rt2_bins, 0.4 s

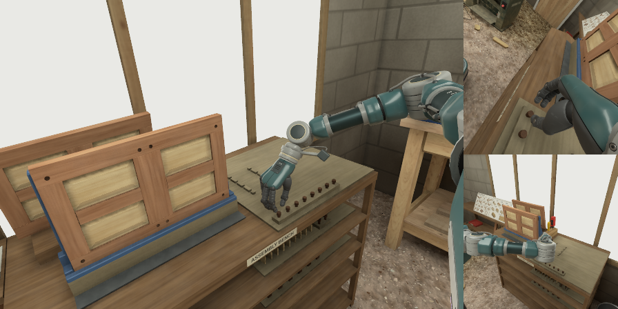R 460 -316 69, 0 1 -100, 37 93 1, 21, tips 15 28 125, 24 65 125, 6 65 125, -10 40 66, -22 39 60. Base. Camera 174 297 567, 53 -73 -43, -83 -55 -8

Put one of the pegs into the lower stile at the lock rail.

0 127 127 126 129 129 130 198 128 128 128 128 128 128 128 128 128 128 128 128 128 128 128 128 128 128
